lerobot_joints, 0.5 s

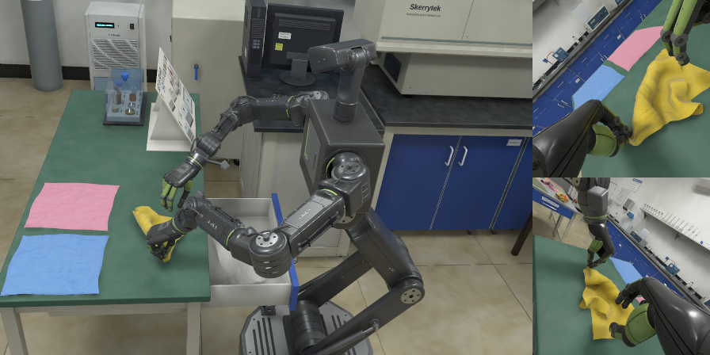R joints 62 44 -77 111 40 -42 36, 505 -46 870, 22 22 -95, 71 63 31, 32, tips 15 23 124, 24 70 125, 6 71 125, -10 40 66, -21 39 60. L joints 76 43 -92 102 47 -56 56, 538 138 830, 1 -1 -100, -96 28 -1, 0, tips 14 -41 124, 26 -46 124, 7 -47 126, -10 -43 56, -22 -42 51. Torso joints 380. Base. Camera 486 1371 1918, -15 -82 -55, -99 12 9
{"right_j1.pos": 61.5, "right_j2.pos": 43.5, "right_j3.pos": -76.5, "right_j4.pos": 111.4, "right_j5.pos": 40.4, "right_j6.pos": -41.9, "right_j7.pos": 36.1, "right_grip.pos": 34, "right_thumb_x.pos": 15.0, "right_thumb_y.pos": 23.1, "right_thumb_z.pos": 124.1, "right_index_x.pos": 23.6, "right_index_y.pos": 70.2, "right_index_z.pos": 125.4, "right_middle_x.pos": 5.8, "right_middle_y.pos": 71.0, "right_middle_z.pos": 125.2, "right_ring_x.pos": -9.8, "right_ring_y.pos": 39.9, "right_ring_z.pos": 66.3, "right_little_x.pos": -21.5, "right_little_y.pos": 38.8, "right_little_z.pos": 59.7, "left_j1.pos": 75.8, "left_j2.pos": 43.3, "left_j3.pos": -92.1, "left_j4.pos": 102.0, "left_j5.pos": 46.7, "left_j6.pos": -55.6, "left_j7.pos": 55.8, "left_grip.pos": 0, "left_thumb_x.pos": 13.5, "left_thumb_y.pos": -41.1, "left_thumb_z.pos": 124.2, "left_index_x.pos": 25.6, "left_index_y.pos": -46.1, "left_index_z.pos": 124.3, "left_middle_x.pos": 6.6, "left_middle_y.pos": -47.0, "left_middle_z.pos": 125.5, "left_ring_x.pos": -10.0, "left_ring_y.pos": -43.2, "left_ring_z.pos": 55.9, "left_little_x.pos": -21.9, "left_little_y.pos": -41.7, "left_little_z.pos": 50.7, "t1.pos": 379.7, "forward.pos": 0.0, "left.pos": 0.0, "turn_left.pos": 0.0}

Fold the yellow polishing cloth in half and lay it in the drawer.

{"right_j1.pos": 59.0, "right_j2.pos": 36.2, "right_j3.pos": -75.3, "right_j4.pos": 111.7, "right_j5.pos": 31.4, "right_j6.pos": -47.5, "right_j7.pos": 42.9, "right_grip.pos": 29, "right_thumb_x.pos": 15.0, "right_thumb_y.pos": 25.7, "right_thumb_z.pos": 123.6, "right_index_x.pos": 23.8, "right_index_y.pos": 68.3, "right_index_z.pos": 124.9, "right_middle_x.pos": 6.3, "right_middle_y.pos": 69.8, "right_middle_z.pos": 124.7, "right_ring_x.pos": -9.8, "right_ring_y.pos": 39.9, "right_ring_z.pos": 65.3, "right_little_x.pos": -21.2, "right_little_y.pos": 38.8, "right_little_z.pos": 59.8, "left_j1.pos": 75.8, "left_j2.pos": 43.3, "left_j3.pos": -92.1, "left_j4.pos": 102.0, "left_j5.pos": 46.7, "left_j6.pos": -55.5, "left_j7.pos": 55.8, "left_grip.pos": 0, "left_thumb_x.pos": 18.5, "left_thumb_y.pos": -70.0, "left_thumb_z.pos": 110.0, "left_index_x.pos": 18.3, "left_index_y.pos": -33.4, "left_index_z.pos": 117.9, "left_middle_x.pos": 3.9, "left_middle_y.pos": -33.0, "left_middle_z.pos": 116.8, "left_ring_x.pos": -9.9, "left_ring_y.pos": -42.7, "left_ring_z.pos": 55.9, "left_little_x.pos": -21.6, "left_little_y.pos": -41.6, "left_little_z.pos": 50.7, "t1.pos": 380.1, "forward.pos": -0.2, "left.pos": 0.0, "turn_left.pos": 0.0}
